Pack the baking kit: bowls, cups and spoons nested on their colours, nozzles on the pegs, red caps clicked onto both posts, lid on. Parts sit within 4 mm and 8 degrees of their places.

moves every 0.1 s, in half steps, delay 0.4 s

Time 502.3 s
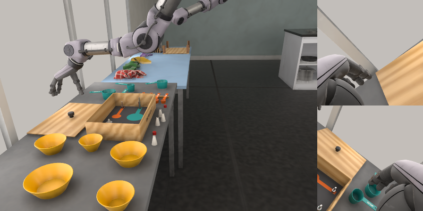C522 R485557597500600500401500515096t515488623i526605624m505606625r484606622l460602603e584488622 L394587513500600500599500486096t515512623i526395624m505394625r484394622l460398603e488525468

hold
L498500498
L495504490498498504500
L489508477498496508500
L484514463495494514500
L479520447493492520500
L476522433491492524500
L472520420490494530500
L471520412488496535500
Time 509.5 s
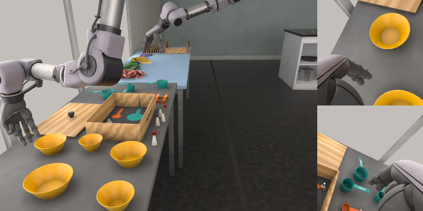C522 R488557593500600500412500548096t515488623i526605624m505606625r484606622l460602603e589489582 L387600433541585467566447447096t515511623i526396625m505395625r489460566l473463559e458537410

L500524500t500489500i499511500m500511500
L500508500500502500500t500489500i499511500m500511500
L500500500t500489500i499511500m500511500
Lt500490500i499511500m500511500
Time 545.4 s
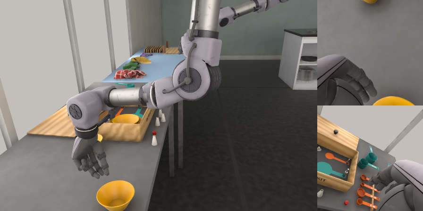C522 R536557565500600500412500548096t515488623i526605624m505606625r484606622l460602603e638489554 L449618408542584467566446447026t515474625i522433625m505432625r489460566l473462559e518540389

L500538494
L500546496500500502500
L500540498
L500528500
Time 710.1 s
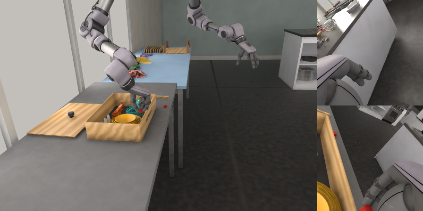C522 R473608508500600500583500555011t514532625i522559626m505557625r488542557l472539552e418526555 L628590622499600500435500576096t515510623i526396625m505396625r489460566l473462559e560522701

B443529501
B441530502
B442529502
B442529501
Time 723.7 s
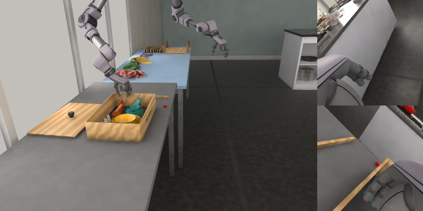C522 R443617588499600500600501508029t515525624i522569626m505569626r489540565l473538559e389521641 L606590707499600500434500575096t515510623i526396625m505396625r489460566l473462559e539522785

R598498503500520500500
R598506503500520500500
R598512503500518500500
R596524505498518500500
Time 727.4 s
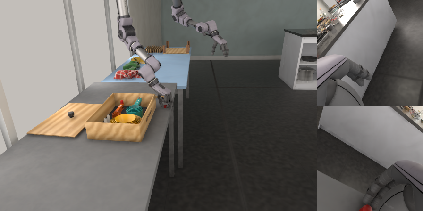C522 R502638590500600500595500468020t515529624i522564626m505564626r489540566l473538559e446541651 L607590707499600500434500575096t515510623i526396625m505396625r489460566l473462559e538522785

Rt501503499i500497499m500498499
Rt501509498i500496499m500498499r500500498l500500499
R500498500t501510497r500500497l500500497
R500486500t501508498
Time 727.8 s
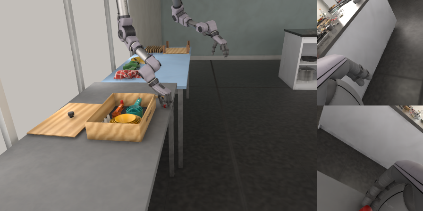C522 R502638590500600500595500468012t514531625i521559626m505558626r489540566l473538559e446541651 L607590707499600500434500575096t515510623i526396625m505396625r489460566l473462559e538522785

R498470500r500500497
R496444500t500506499r500500497l500500498
R490422499500504500500
R478410497502506500500i500495498m500497498r500501498l500501498
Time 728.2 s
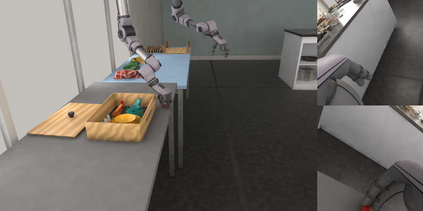C522 R502638590500600500595500468011t515532624i522559626m505558626r489540564l473538557e446541651 L607590707499600500434500575096t515510623i526396625m505396625r489460566l473462559e538522785

R464414494502508500500t501508497r500501498l500501498
R445424489500514500500t501509497m500496498r500501498
R427442488500520500500m500497499r500501498l500501498
R413468485500524500500r500501498
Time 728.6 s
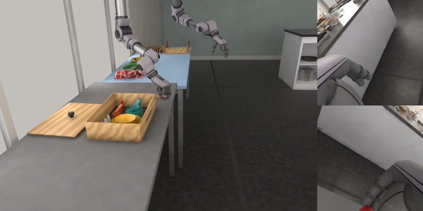C522 R501624590500600500594500466012t514532625i521559626m505558626r489540560l473538555e441541657 L607590707499600500434500575096t515510623i526396625m505396625r489460566l473462559e539522785

R405488483500526500500
R407502483500526500500
R417508485500522500500
R437514488500516500500
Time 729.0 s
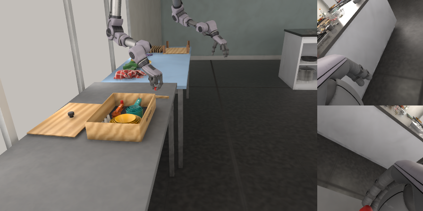C522 R487609587500600500589500455011t514532624i522559625m505558625r488541558l473539553e426540662 L607590707499600500434500575096t515510623i526396625m505396625r489460566l473462559e539522785

R462516494500510500500
R486510497
hold
hold
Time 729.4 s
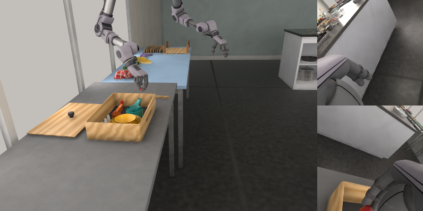C522 R468609584500600500580500440011t514532624i522559625m505558625r488542557l472539552e408534662 L606590707499600500434500575096t515510623i526396625m505396625r489460566l473462559e539522785

hold
R502508502502500502500
R502514502504500504500
R502520500
R500524500
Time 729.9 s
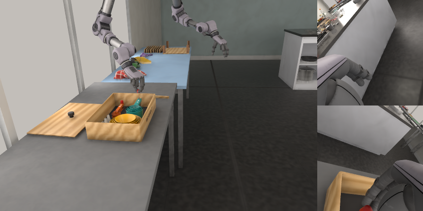C522 R465611583500600500578500437011t514532624i522559625m505558625r488542557l472539552e405533661 L607590707499600500434500575096t515510623i526396625m505396625r489460566l473462559e538522785

R500526500
R500524500
R500520500
R500516500
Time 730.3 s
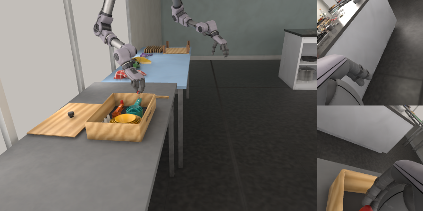C522 R465614584498600502578502437011t514532624i522559625m505558625r488542557l472539552e407534661 L607590707499600500434500575096t515510623i526396625m505396625r489460566l473462559e538522785

hold
hold
hold
hold
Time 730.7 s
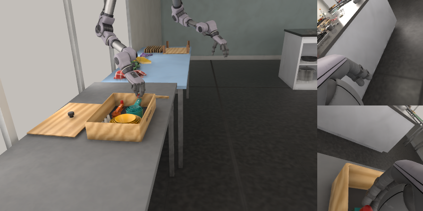C522 R465619584498600502578502437011t514532624i522559625m505558625r488542557l472539552e410535660 L607590707499600500434500575096t515510623i526396625m505396625r489460566l473462559e538522785

Rt502506499i500496499m500497499
Rt501502500i500499500m500499500
Rt500499500i500501500m500501500
hold
Rt499499500i500501500m500501500
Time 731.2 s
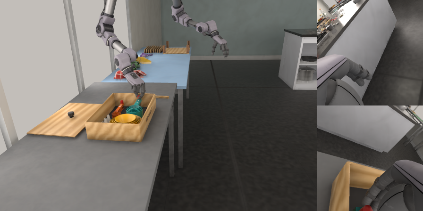C522 R465620584498600502578502437011t514532624i522559625m505558625r488542557l472539552e411535660 L607590707499600500434500575096t515510623i526396625m505396625r489460566l473462559e538522785

Rt500499500i500501500m500501500
Rt500497500i500503500m500503500
Rt500496500i500504500m500505500
Rt500498500i500504500r500500501l500500501
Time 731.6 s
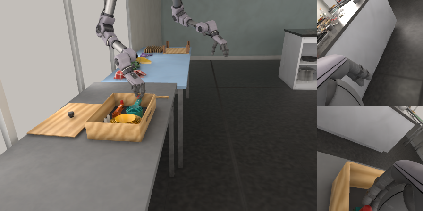C522 R465620584498600502578502437014t514531624i522561626m505559626r488542557l472539552e411535660 L607590707499600500434500575096t515510623i526396625m505396625r489460566l473462559e538522785

Rm500504500r500499505l500499504
Rt501500500r500498506l500499505
Rr500499506l500499505
Rr500499504
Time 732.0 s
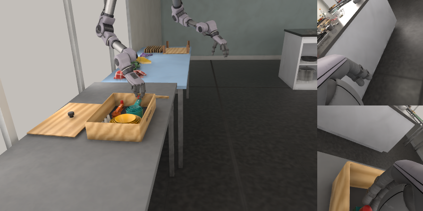C522 R465620584498600502578502437019t514529624i522563626m505562626r488542557l472539552e411535660 L607590707499600500434500575096t515510623i526396625m505396625r489460566l473462559e538522785

R500494500r500500503l500499502
R500488500
R498486502498500498500
R498486504l500500501
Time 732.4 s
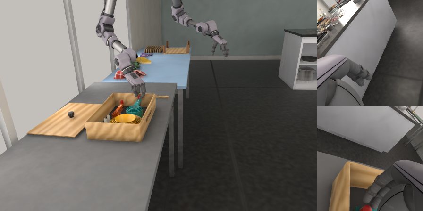C522 R465620584498600502578502437023t515528624i522566626m505566626r489540563l473538557e411535660 L607590707499600500434500575096t515510623i526396625m505396625r489460566l473462559e538522785

R500492504498500498500
hold
hold
hold
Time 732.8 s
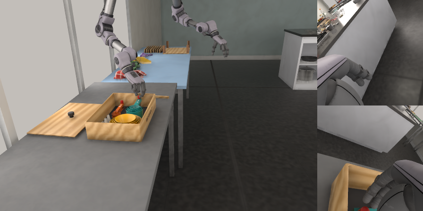C522 R465618584499600501578502437023t515528624i522566626m505566626r489540566l473537559e409535661 L607590707499600500434500575096t515510623i526396625m505396625r489460566l473462559e538522785

Rt500504500i500495500m500496500
Rt500505500i499494500m500494500
Rt500505500i499494500
Rt500504500i499493499m500494499
Rt500504500i499493499m500494499
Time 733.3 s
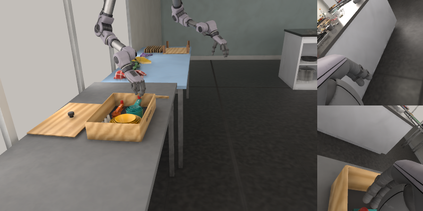C522 R465617584500600500578500437023t515528624i522566626m505566626r489540566l473538560e408534661 L607590707499600500434500575096t515510623i526396625m505396625r489460566l473462559e538522785

Rt500504500m500494500
Rt500504500i500496500m500495500
Rt500505500i500496500m500495500
R498502500t500505500
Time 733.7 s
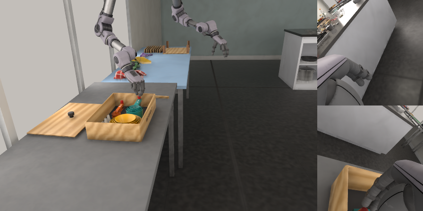C522 R465617584500600500578500437010t515533624i521557625m505559625r489540566l473538560e408534661 L607590707499600500434500575096t515510623i526396625m505396625r489460566l473462559e538522785

Rt500505500
Rt500504499i500498500m500497499
R500504502t502517493i499491496m500492496r500500498l500500498
R500508504t504530485i499483493m500485492r500500497l500500497
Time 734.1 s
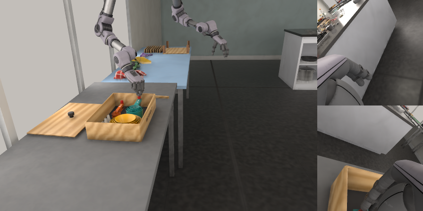C522 R465617584500600500578500437000t515538624i521552625m505554626r489540566l473538560e408534661 L607590707499600500434500575096t515510623i526396625m505396625r489460566l473462559e538522785

R498514506t503523489i499486494m500489494
R496520508t502513495i499491497m500495498r500500497l500500498
R491524510t501505498i500495498m500499500r500500497l500500498
R491530512t501504498l500500498
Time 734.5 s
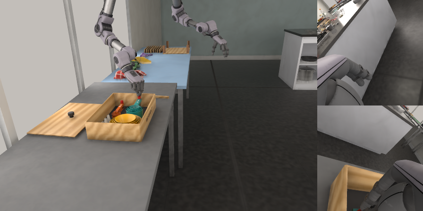C522 R465617584500600500578500437000t515543624i521551625m505549624r489540565l473538559e408534661 L607590707499600500434500575096t515510623i526396625m505396625r489460566l473462559e538522785

R489534515r500501498l500501498
R487536515m500500501r500501500l500501500
Rt501506499r500500502
Rl500500502
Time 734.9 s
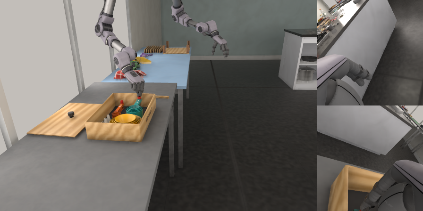C522 R465618584501600499578499437000t515543623i521551626m505547623r489540561l473538556e409535662 L607590707500600500434500575096t515510623i526396625m505396625r489460566l473462559e538522785

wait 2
R491516510t501504499i500496499m500502501r500500501
R494500504t501496500i500504500m500509502r500500502l500500502
R496498502t500488501i501512501m500516502r500500503l500499503
R500500498t500485500i501513500m500516501r500500503
